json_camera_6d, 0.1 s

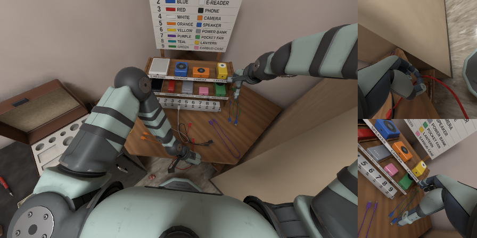R 233 -130 529, 0 52 85, 10 -85 52, 81, tips 13 -10 103, 18 89 104, 3 90 105, -11 90 102. L 71 233 649, 0 53 84, -99 -12 7, 0, tips 15 -31 91, 16 -43 92, 6 -38 53, -9 -36 47. Base. Head 5 58. Camera 1478, 0 -52 -85
{"right": {"position": [0.233, -0.130, 0.529], "rotation": [-0.995, -0.081, 0.050, 0.095, -0.848, 0.521], "gripper": 0.081, "thumb": [0.013, -0.010, 0.103], "index": [0.018, 0.089, 0.104], "middle": [0.003, 0.090, 0.105], "ring": [-0.011, 0.090, 0.102]}, "left": {"position": [0.071, 0.233, 0.649], "rotation": [-0.140, 0.836, -0.530, -0.990, -0.120, 0.073], "gripper": 0.000, "thumb": [0.015, -0.031, 0.091], "index": [0.016, -0.043, 0.092], "middle": [0.006, -0.038, 0.053], "ring": [-0.009, -0.036, 0.047]}, "base": [0.000, 0.000, 0.000], "head": [0.095, 1.019]}

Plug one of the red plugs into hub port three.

{"right": {"position": [0.233, -0.130, 0.529], "rotation": [-0.995, -0.081, 0.050, 0.095, -0.848, 0.522], "gripper": 0.081, "thumb": [0.013, -0.010, 0.103], "index": [0.018, 0.089, 0.104], "middle": [0.003, 0.090, 0.105], "ring": [-0.011, 0.090, 0.102]}, "left": {"position": [0.071, 0.232, 0.649], "rotation": [-0.140, 0.837, -0.530, -0.990, -0.119, 0.073], "gripper": 0.006, "thumb": [0.015, -0.022, 0.092], "index": [0.015, -0.056, 0.092], "middle": [0.006, -0.037, 0.061], "ring": [-0.009, -0.035, 0.053]}, "base": [0.000, 0.000, 0.000], "head": [0.095, 1.019]}
